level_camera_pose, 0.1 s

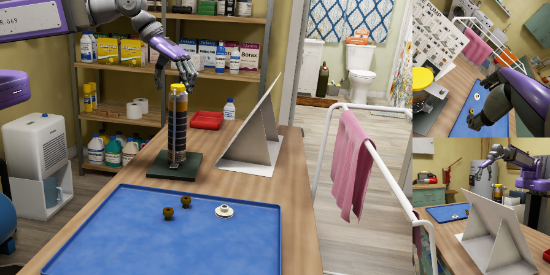R -72 207 960, 0 100 -1, 98 0 -22, 72, tips 15 4 122, 21 91 122, 4 92 123, -12 91 119, -28 91 103. Base. Camera 503, 2 34 94, 100 -5 0
R482552490500600499598500478072t500500500i500500500m500500500r500500500l500500500 B500500500

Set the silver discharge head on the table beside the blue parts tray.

R482550504500600500599500483072r500501500
